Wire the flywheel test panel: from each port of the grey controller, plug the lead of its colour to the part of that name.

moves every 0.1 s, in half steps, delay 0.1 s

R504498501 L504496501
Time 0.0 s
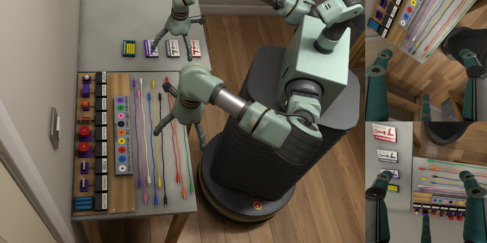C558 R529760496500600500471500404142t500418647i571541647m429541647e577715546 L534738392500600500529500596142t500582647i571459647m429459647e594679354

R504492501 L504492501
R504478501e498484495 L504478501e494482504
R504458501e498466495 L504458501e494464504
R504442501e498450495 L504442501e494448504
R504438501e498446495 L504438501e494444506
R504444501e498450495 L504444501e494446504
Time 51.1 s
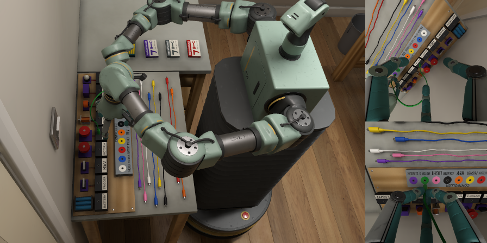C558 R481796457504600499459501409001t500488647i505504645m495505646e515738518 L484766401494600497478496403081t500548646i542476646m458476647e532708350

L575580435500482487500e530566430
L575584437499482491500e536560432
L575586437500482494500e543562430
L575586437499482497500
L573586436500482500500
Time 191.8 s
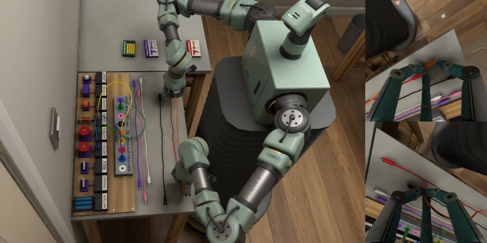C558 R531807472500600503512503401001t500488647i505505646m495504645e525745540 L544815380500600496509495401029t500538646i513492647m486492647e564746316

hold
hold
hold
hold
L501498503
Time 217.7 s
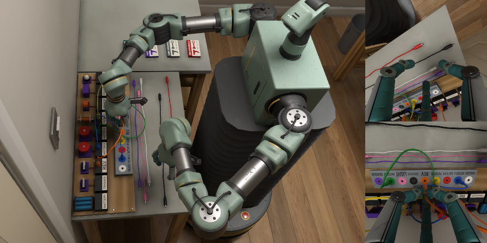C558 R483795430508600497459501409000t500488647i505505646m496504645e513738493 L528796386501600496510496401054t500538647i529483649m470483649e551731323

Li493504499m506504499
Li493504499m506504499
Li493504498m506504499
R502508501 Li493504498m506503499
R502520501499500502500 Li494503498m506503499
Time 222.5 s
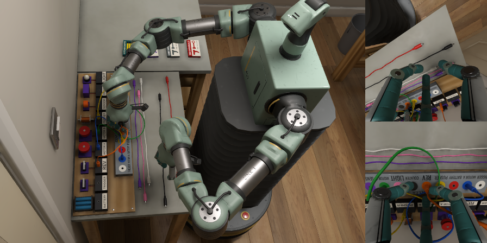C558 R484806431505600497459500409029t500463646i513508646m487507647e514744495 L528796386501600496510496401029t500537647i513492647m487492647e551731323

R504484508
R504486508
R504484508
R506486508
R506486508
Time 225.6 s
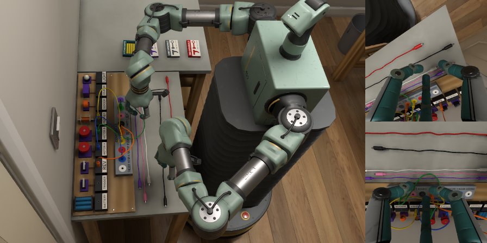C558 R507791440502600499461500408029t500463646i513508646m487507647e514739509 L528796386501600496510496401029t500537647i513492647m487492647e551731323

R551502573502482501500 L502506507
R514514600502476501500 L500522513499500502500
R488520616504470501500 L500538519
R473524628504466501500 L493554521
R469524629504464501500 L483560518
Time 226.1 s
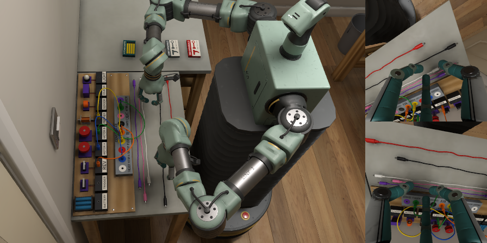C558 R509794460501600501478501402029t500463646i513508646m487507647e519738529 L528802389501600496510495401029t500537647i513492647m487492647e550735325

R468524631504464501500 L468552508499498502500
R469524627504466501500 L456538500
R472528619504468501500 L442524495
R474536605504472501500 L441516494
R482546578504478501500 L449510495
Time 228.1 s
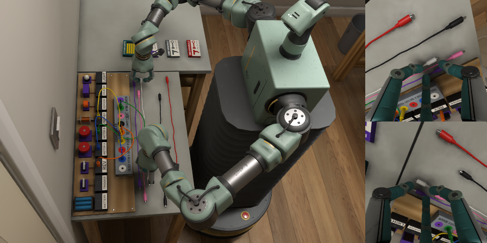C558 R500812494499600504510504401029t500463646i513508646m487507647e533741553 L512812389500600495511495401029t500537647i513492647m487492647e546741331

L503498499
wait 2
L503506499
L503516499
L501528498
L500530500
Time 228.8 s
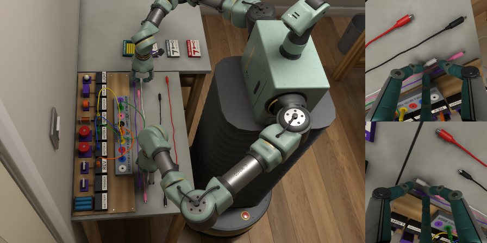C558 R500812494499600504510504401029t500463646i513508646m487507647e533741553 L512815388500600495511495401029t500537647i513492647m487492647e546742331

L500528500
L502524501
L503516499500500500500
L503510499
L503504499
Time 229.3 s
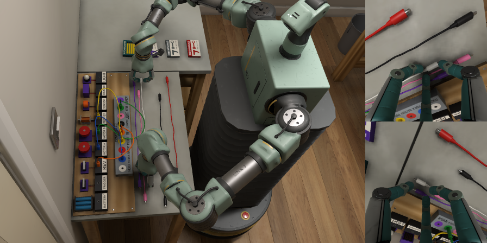C558 R500812494499600504510504401029t500463646i513508646m487507647e533741553 L512820388500600495511495401029t500538647i513492647m487492647e547745332

hold
hold
L502500501
hold
hold
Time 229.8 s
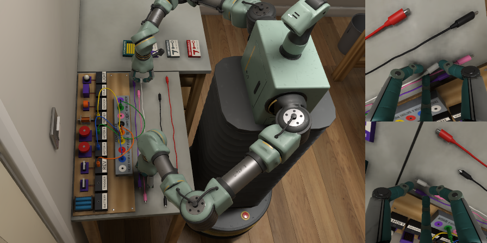C558 R500812494499600504510504401029t500463646i513508646m487507647e533741553 L512821388500600495511495401030t500538647i513492647m487492647e547746332

L503500499
L503500497
hold
hold
L503498499
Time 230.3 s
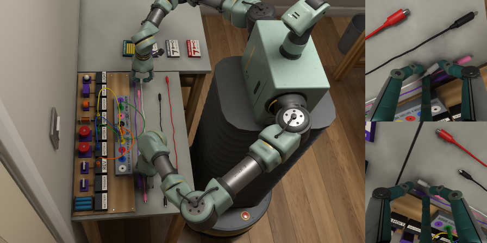C558 R500812494499600504510504401029t500463646i513508646m487507647e533741553 L512821388500600495511495401030t500538647i513492647m487492647e547746332

hold
hold
hold
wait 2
Li496502500m504502500
hold
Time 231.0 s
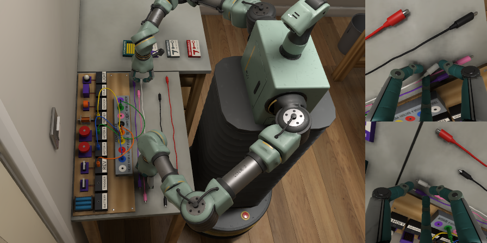C558 R500812494499600504510504401029t500463646i513508646m487507647e533741553 L512821388500600495511495401027t500538647i512493647m488493647e547746331

Li496502500m504502500
hold
hold
Lm501501500
hold
hold
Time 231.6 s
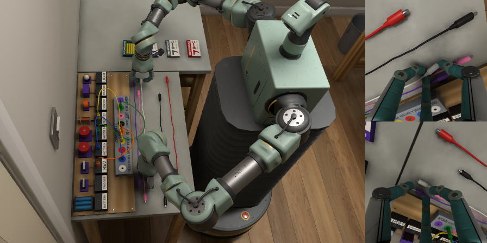C558 R500812494499600504510504401029t500463646i513508646m487507647e533741553 L512821388500600495511495401023t500538647i509495647m491495647e547746331

hold
L502496501492500499500
L501492503484500497500
L500488506472500497500
L499486508461500495500
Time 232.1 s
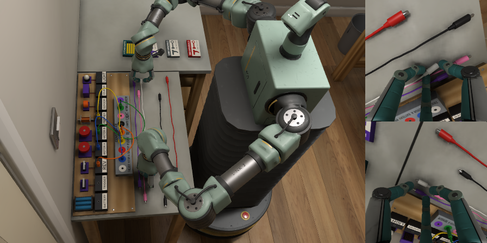C558 R500812494499600504510504401029t500463646i513508646m487507647e533741553 L512820388502599487511487401022t500538647i509495647m491495647e543744335

L499488508455500495500
L500490506453500495500
L502492507453500495500
L502494507453500495500
L502496507455500495500
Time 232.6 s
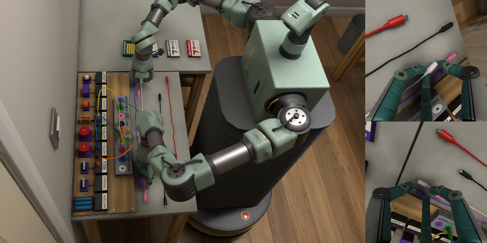C558 R500812494499600504510504401029t500463646i513508646m487507647e533741553 L512818389506588454510453412022t500537647i509495647m491495647e530738355

L501496504455500495500
L501496504455500495500
L501496504455500495500
L501496504461500495500
L501498503472500497500
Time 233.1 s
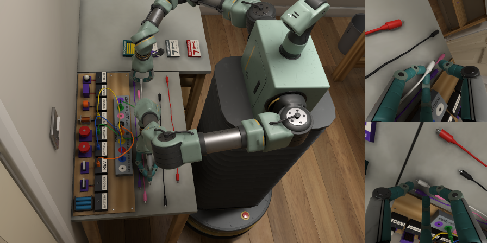C558 R500812495499600504510504401029t500463646i513508646m487507647e533741553 L512817389509566425507425435022t500537647i509495647m491495647e524737377

L504498501484500499500
hold
hold
hold
R503498499
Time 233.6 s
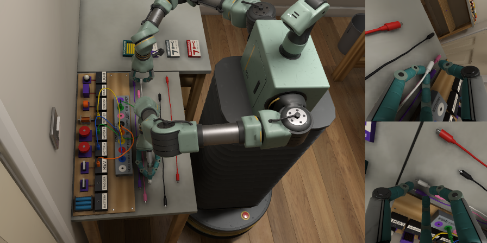C558 R500812494499600504510504401029t500463646i513508646m487507647e533741553 L512817389509562422507421439022t500537647i509495647m491495647e524738382

Lt500493500i496502499m503502499
Lt500496502m503502498
Lt500496502
Lt500496502i498501499m502501499
Lt500496502
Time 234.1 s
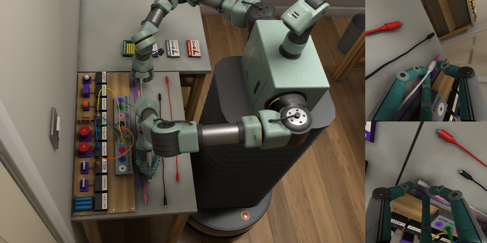C558 R500812494499600504510504401029t500463646i513508646m487507647e533741553 L512817389509562422507421439014t500532649i506497646m494497646e524738382

Lt500495501
Lt500493500
Lt500492500
Lt500492499
Lt500491498
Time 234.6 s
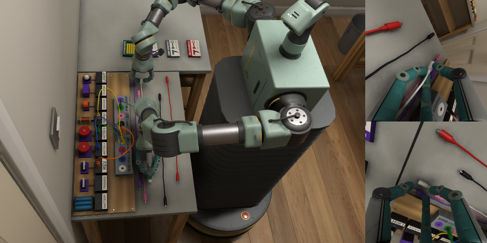C558 R500812494499600504510504401029t500463646i513508646m487507647e533741553 L512817389509562422507421439007t500522650i506497646m494497646e524738382

Lt500490497
Lt500489497i500501499
Lt500489496i500503498m501501499
Lt500488495i499505497m501503498
Lt500488495i498506498m502505498
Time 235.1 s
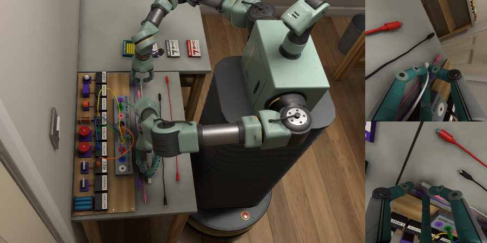C558 R500812494499600504510504401029t500463646i513508646m487507647e533741553 L512817389509562422507421439002t500512647i506495645m494495646e524738382

L502494501502502501500t500494497i496503498m504504497
L501488503506502500500t500490495i491506495m510507494
L500480506516500501500t500485492i486509490m515510490
L501472509527500503500
L502466513534500505500
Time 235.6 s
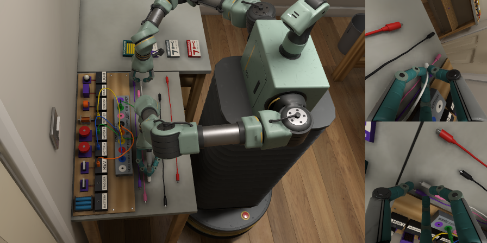C558 R500812495499600504510504401029t500463646i513508646m487507647e533741553 L512815391508568427507427432001t500511647i505495645m495495645e524735377

L499466515540500505500
R503498497 L499470515544500507500
R504500495 L500478513547500505500
R503502492 L501482511547500505500
R503504491502498501500 L501484511547500505500
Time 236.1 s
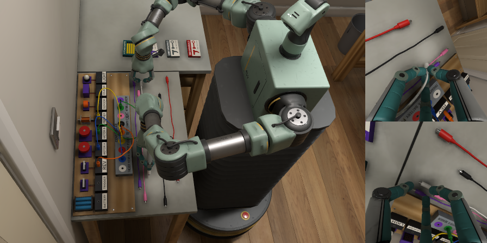C558 R500813494499600504510504401029t500463646i513508646m487507647e533741553 L511810395505589454509453412001t500511647i505495645m495495645e528733359

R504504489 L501484511547500505500
R504506489 L501484511547500505500
R504504489 L501484509545500505500
R505504491 L503486510543500504500
R504502493 L501488509537500504500
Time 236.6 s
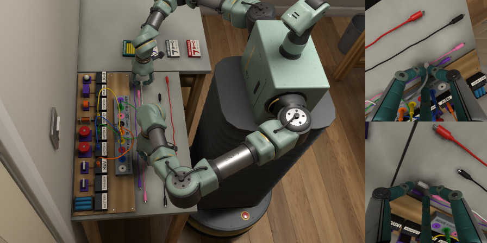C558 R500814492499600504511504401029t500463646i513508646m487507647e532742551 L511807399501599490510490401001t500511647i505495645m495495645e537738342

R504502495 L502492507527498503500
L501494503516498503500
hold
L502496501
hold
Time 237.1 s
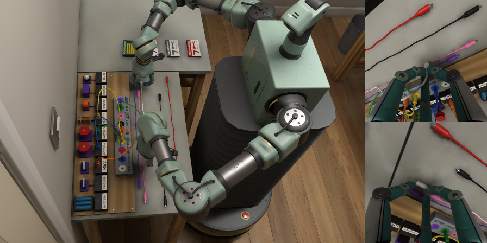C558 R500815491499600504511504401029t500463646i513508646m487507647e532743551 L511806400500600500511500401001t500511647i505495645m496495645e541741336

hold
R503504499501498498500
R501512496501496498500
R501520496
R501522496500496500500
R501520498
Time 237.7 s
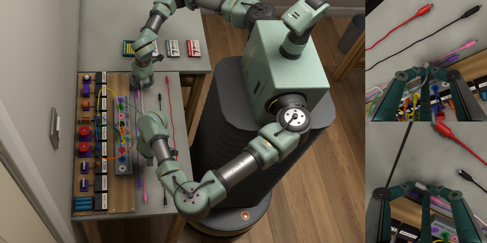C558 R500819491500600505513505401029t500463646i513508646m487507647e531745550 L511806400500600500511500401001t500511647i505495645m496495645e541741337

R503516499
R503510499
R503506499
hold
hold
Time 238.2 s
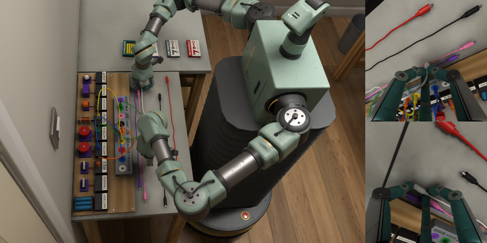C558 R500821491500600505514505401029t500462646i513508646m487507646e532746549 L511806400500600500511500401001t500511647i505495645m496495645e541741337

hold
hold
R502500501t500501500
R503500503
hold
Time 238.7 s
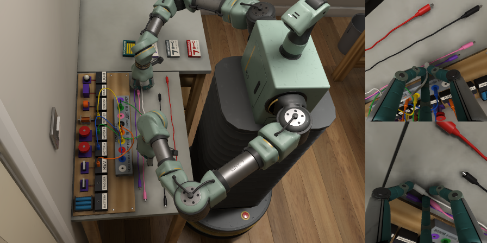C558 R500821491500600505514505401029t500462646i513508646m487507646e532746549 L511806400500600500511500401001t500511647i505495645m496495645e541741337

Rm499500500
R502498501
hold
hold
hold
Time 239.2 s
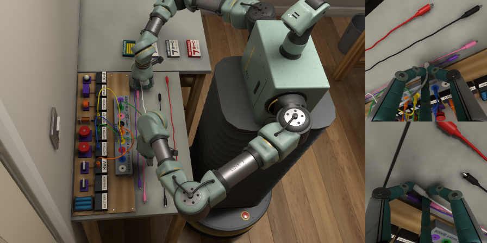C558 R500821491500600505514505401030t500462646i513508646m487507646e532746549 L511806400500600500511500401001t500511647i505495645m496495645e541741337

hold
hold
Ri497498500m504498500
hold
Ri497498500
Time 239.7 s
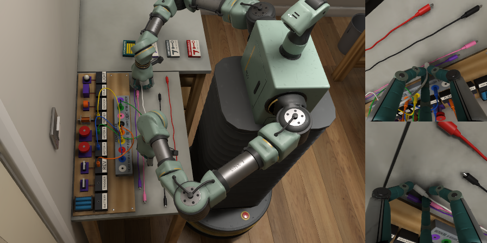C558 R500821491500600505514505401026t500462646i512507646m489506647e532746549 L511806400500600500511500401001t500511647i505495645m496495645e541741337

Ri497498500m502499500
hold
Rm501500500
hold
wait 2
L503498491
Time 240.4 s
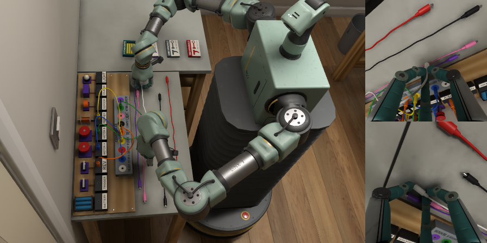C558 R500821491500600505514505401023t500462646i509505646m491505647e532746549 L511806400500600500511500401001t500511647i505495645m496495645e541741337

L505498480
R503498499502500501500 L505498472
R503496499504500501500 L506498470
R503494497514500503500 L505498479
R502490494524500504500
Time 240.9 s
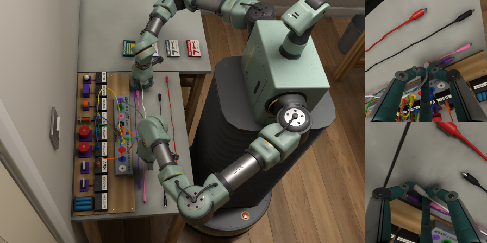C558 R500821491499600508514508401022t500463646i509505646m491505647e531746548 L511806395499600500511500401001t500511647i505495645m496495645e544740333

R503488492534500505500
R503486492540500505500
R502488494544500507500
R502490494544500507500e450470407
R503494492544500507500e452466399
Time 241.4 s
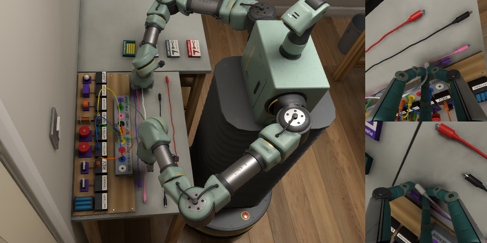C558 R500819491495592540513540409022t500463646i509505646m491505647e521741533 L511806394500600500511500401001t500511647i505495645m496495645e544740332

R503496492544500507500e456460394
R504496495544500507500e462464388
R503496497544500507500
R501496496544500507500
R502496494542500508500
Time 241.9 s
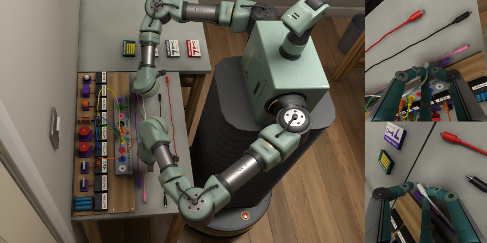C558 R500818490491575566510566426022t500463646i509505646m491505647e513734509 L511806394500600500511500401001t500511647i505495645m496495645e544740332

R502496494534500505500
R503498497526500505500
hold
hold
R501498503502500501500
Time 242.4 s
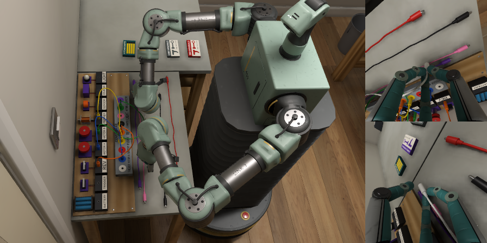C558 R500817490489562578508579439022t500463646i509505646m491505647e512735497 L511806394500600500511500401001t500511647i505495645m496495645e544740332

hold
hold
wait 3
R503498503 L501496503
hold
hold
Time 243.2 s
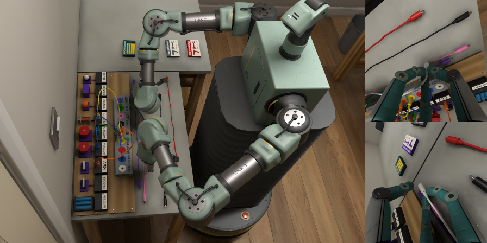C558 R500818490489561578508579439022t500463646i509505646m491505647e512735497 L511806394500600500511500401001t500511647i505495645m496495645e544740333

hold
Rt500507501i497498499m504498499 L503498503
Rt500504502
Rt500504502
Rt500504502
hold
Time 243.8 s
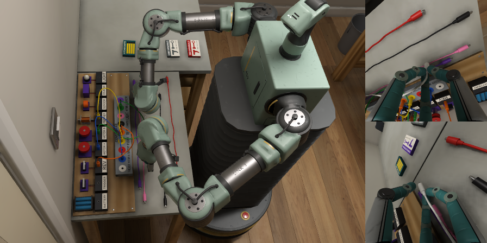C558 R500818490489561578508579439015t500468649i507504646m494503646e512735497 L511806394500600500511500401001t500511647i505495645m496495645e544740333

Rt500505501
Rt500507500
Rt500508500
Rt500508499
Rt500509499
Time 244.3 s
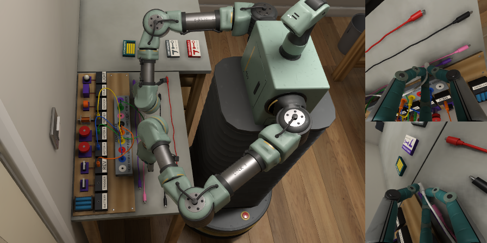C558 R500818490489561578508579439008t500478650i506503646m495503646e512735497 L511806394500600500511500401001t500511647i505495645m496495645e544740333

Rt500510498
Rt500511496i498498499m500499499
Rt500514494i498497499m499497499
Rt500508497i501498500m500498500
R503492499496500499500t500509496i494494496m508494496 L501496504
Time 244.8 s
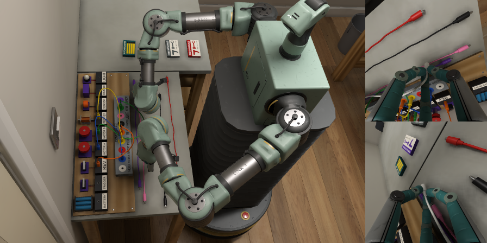C558 R500818490489561578508579439003t500488647i506505646m493505646e512735497 L511806394500600500511500401001t500511647i505495645m496495645e544740333

R501486496490500499500t500511495i487491491m515491490 L499496508
R503476492480500497500t500514493i483490488m518490488 L499496516
R504468489470500496500t500516492i486491490m514490490 L500498525
R505464487462500493500 L498498531
R505466485458500494500 L499498534
